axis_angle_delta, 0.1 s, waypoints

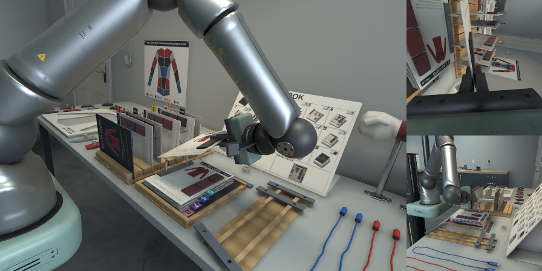R 455 -150 149, 14 93 -33, -13 35 93, 6. Camera 12 -493 349, 71 62 -33, 68 -73 8

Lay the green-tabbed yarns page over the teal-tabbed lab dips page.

position: -4.2 -0.8 -4.3; rotation: 0.80 0.33 -0.50 15.9; gripper: 0.0
